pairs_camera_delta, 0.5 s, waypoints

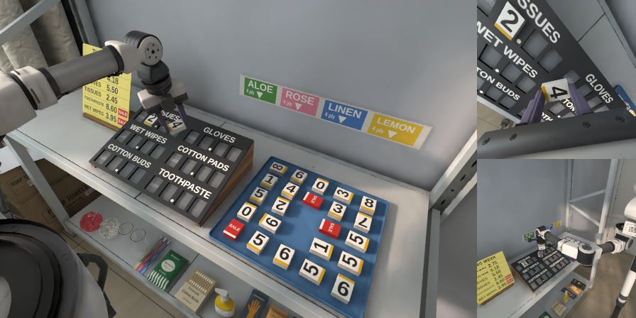R -179 -99 754, 14 64 75, 87 -44 21, 45. Base. Camera 567, 2 -75 -66

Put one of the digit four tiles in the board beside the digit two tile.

position x=-59 y=-27 z=+55 rotation rx=-2.6 ry=-17.7 rz=-24.2 grip=-6 | base forward=+0 left=+0 turn_left=+0.0
